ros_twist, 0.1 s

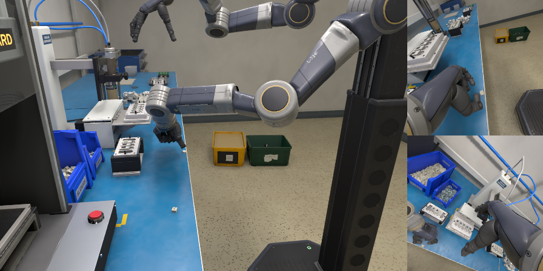R 587 -112 365, 0 0 -100, 100 0 0, 96, tips 15 -12 123, 21 106 124, 4 106 125, -13 107 122, -28 104 102. L 520 -38 30, -36 -11 -93, -30 95 0, 11, tips 17 -28 106, 18 -66 108, 6 -43 74, -10 -40 66, -21 -39 59. Camera 541 852 413, -10 -92 -37, -99 11 -1

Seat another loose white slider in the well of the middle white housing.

right_twist: {linear: {x: 0.000, y: 0.000, z: 0.000}, angular: {x: 0.00, y: 0.00, z: 0.00}}
right_gripper: {position: 0.096}
right_thumb: {thumb_x: 0.000, thumb_y: 0.000, thumb_z: 0.000}
right_index: {index_x: 0.000, index_y: 0.000, index_z: 0.000}
right_middle: {middle_x: 0.000, middle_y: 0.000, middle_z: 0.000}
right_ring: {ring_x: 0.000, ring_y: 0.000, ring_z: 0.000}
right_little: {little_x: 0.000, little_y: 0.000, little_z: 0.000}
left_twist: {linear: {x: -0.009, y: 0.001, z: -0.048}, angular: {x: 0.00, y: 0.01, z: -0.27}}
left_gripper: {position: 0.012}
left_thumb: {thumb_x: 0.000, thumb_y: 0.000, thumb_z: 0.000}
left_index: {index_x: 0.000, index_y: 0.000, index_z: 0.000}
left_middle: {middle_x: 0.000, middle_y: 0.000, middle_z: 0.000}
left_ring: {ring_x: 0.000, ring_y: 0.000, ring_z: 0.000}
left_little: {little_x: 0.000, little_y: 0.000, little_z: 0.000}
